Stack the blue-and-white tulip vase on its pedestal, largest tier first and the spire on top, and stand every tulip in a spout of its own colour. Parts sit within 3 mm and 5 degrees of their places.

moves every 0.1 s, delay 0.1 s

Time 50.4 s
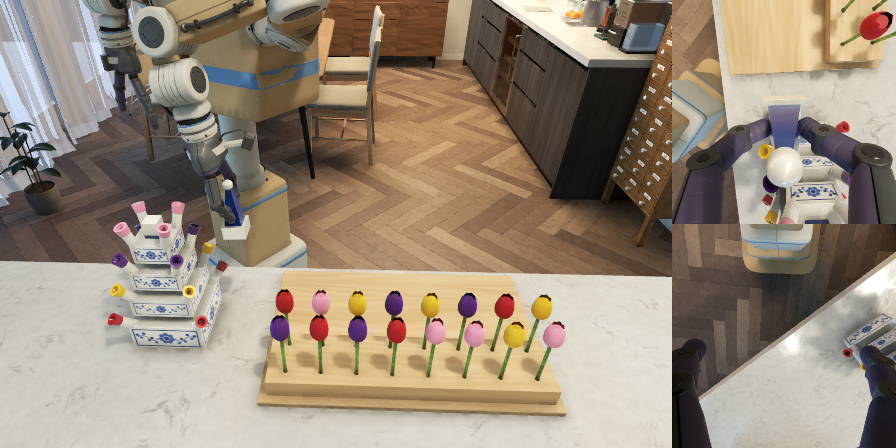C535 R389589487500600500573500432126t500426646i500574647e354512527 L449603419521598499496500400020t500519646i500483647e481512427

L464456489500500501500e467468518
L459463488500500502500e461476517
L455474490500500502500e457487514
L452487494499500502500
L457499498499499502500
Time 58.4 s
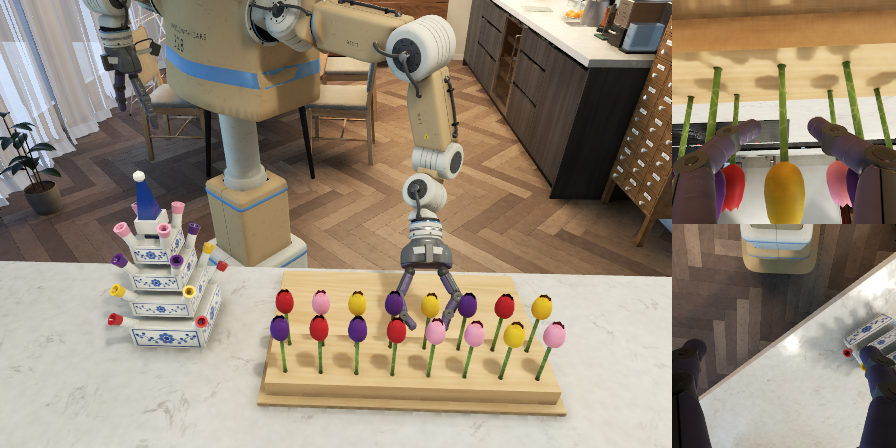C535 R389589487500600500573500432126t500426646i500574647e353513527 L539646387498567426600499497037t500528646i500473647e534544446

Lt500496500i500505500
Lt500496500i500505500
Lt500496500i500505500
Lt500496500i500505500
Lt500496501i500505500
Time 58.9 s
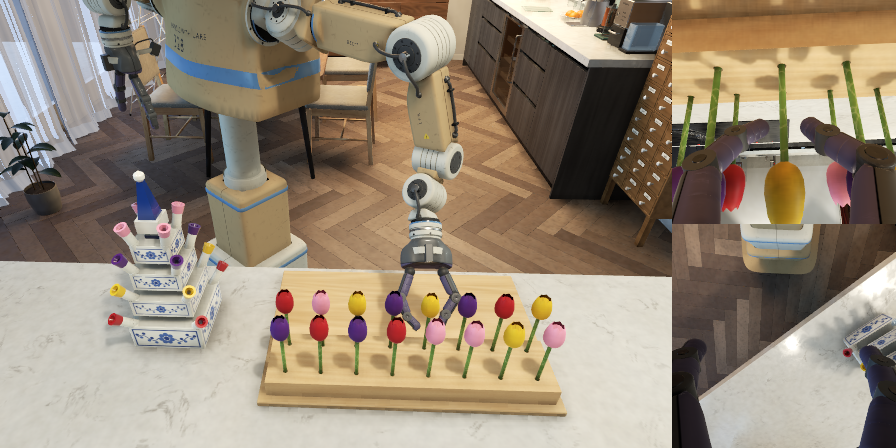C535 R389589487500600500573500432126t500426646i500574647e353513527 L539646387498567426600499497023t500521646i500481647e534544446

Lt500496501i500505500
Lt500496500i500505500
Lt500494500i500505500
Lt500494500i500506500
Lt500495500i500506500
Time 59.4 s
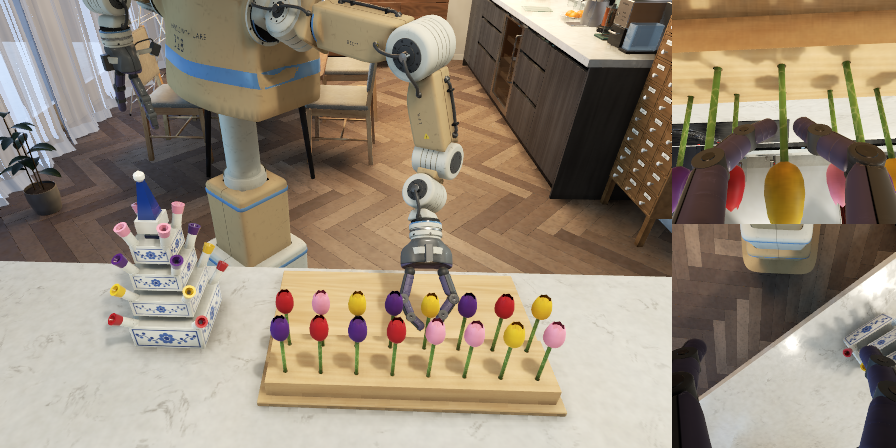C535 R389589487500600500573500432126t500426646i500574647e353513527 L539646387498567426600499497009t500514646i500488647e534544446

Lt500494500i500506500
Lt500494500i500506500
Lt500497499i500504498
Lt500495497i500510495
L500496501
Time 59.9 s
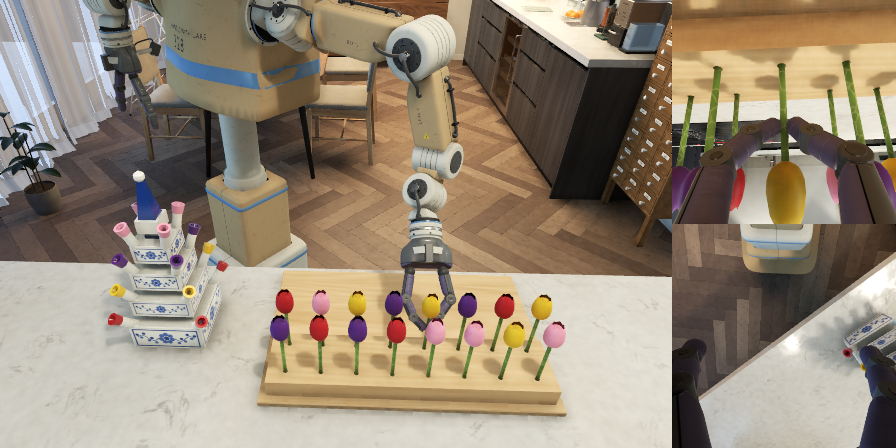C535 R389589487500600500573500432126t500426646i500574647e353513527 L539646387498567426600499497003t500510647i500491647e534544446

L500488501t500492497i500511496
L500478502
L500473503
L499473504
L496480512500502502500
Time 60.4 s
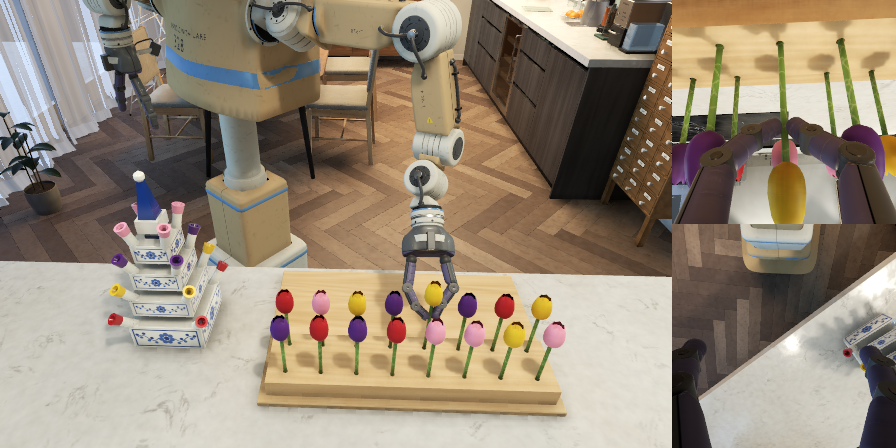C535 R389589487500600500573500432126t500426646i500574647e353513527 L539637387498567426600499497001t500510647i500492647e537535451

L493487523501504503500
L486492536503508505500
L479494544505512506500
L474497544505516508500
L472499540506517508500
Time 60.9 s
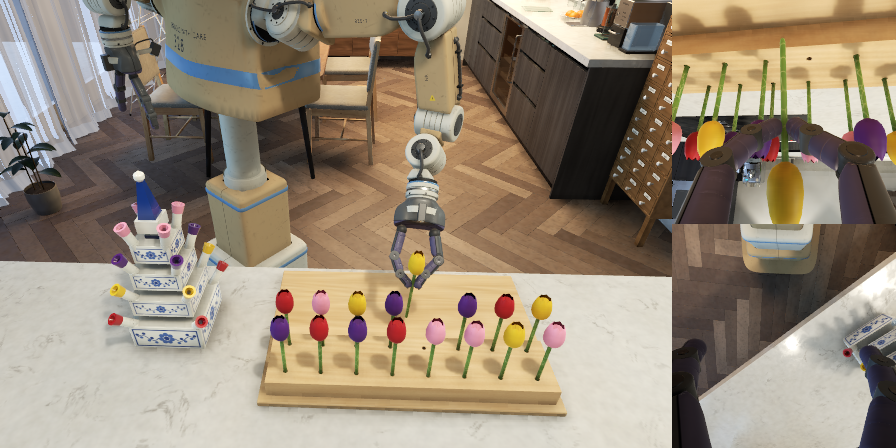C535 R389589487500600500573500432126t500426646i500574647e353513527 L531633404481571432598509481001t500510647i500492647e538529454

L471501536506518508500
L470502533506518508500
L468504532506519508500
L466504531505519507500
L463504530504519506500
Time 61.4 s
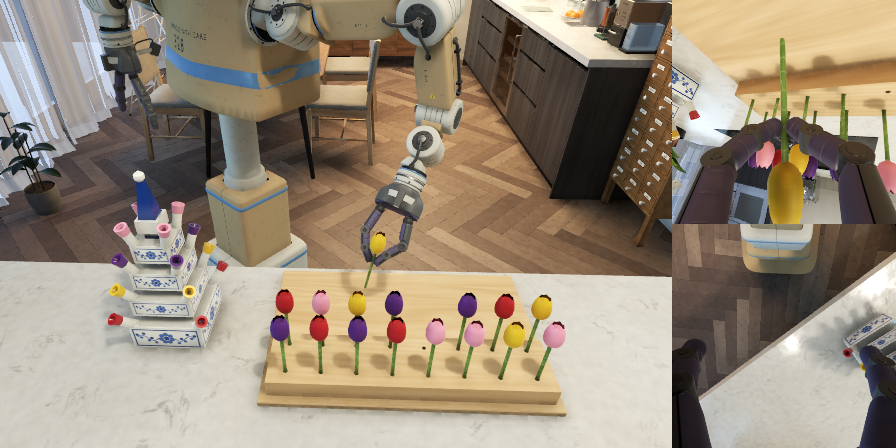C535 R389589487500600500573500432126t500426646i500574647e353513527 L514635421453572450585524454001t500509647i500492647e537531452

L459505529504520505500
L456506528504520504500
L453506528504520504500
L451506526503519503500
L449505525501519502500
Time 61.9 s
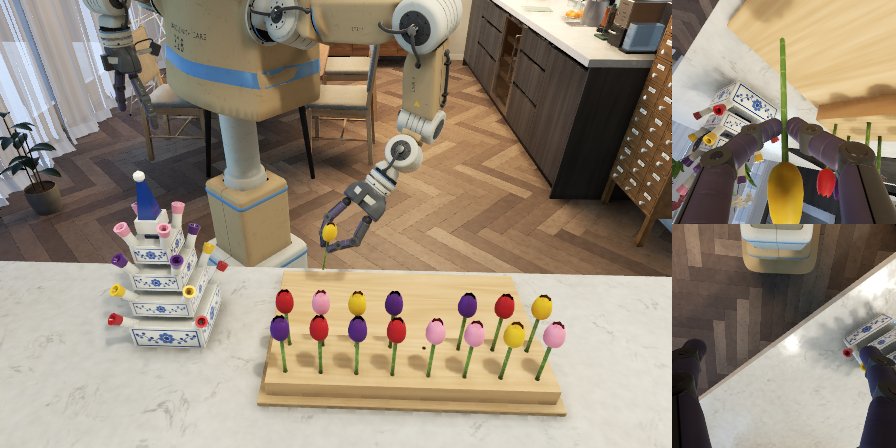C535 R389589487500600500573500432126t500426646i500574647e354513527 L490639436434571475563533430001t500509647i500492647e536534449

L448505523500519500500
L448504521500518500500
L447504519499517499500
L446503517498517498500
L445501516497517497500
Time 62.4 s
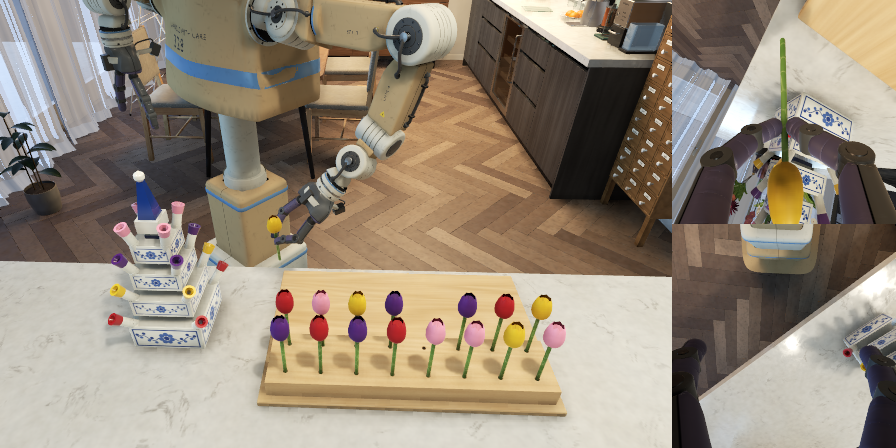C535 R389589487500600500573500432126t500426646i500574647e354513527 L462642446430571496537532413001t500509647i500492647e533540445

L444500514496516496500
L445499512495516496500
L443497511494516495500
L443494510493516494500
L443491508491516494500
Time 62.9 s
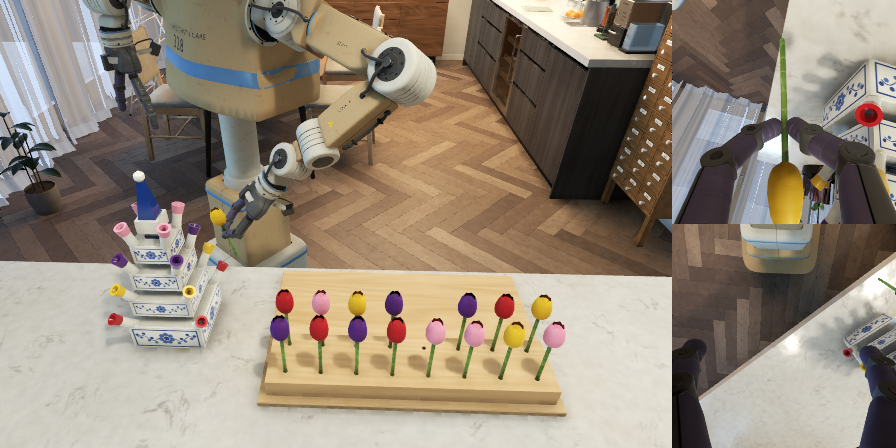C535 R389589487500600500573500432126t500426646i500574647e354513527 L433642452436576508512521403001t500509647i500492647e523556437

L445488505490515493500e447527474
L447486504489515492500e436519472
L452483502488515492500
L457480500487514492500
L461477498487514492500
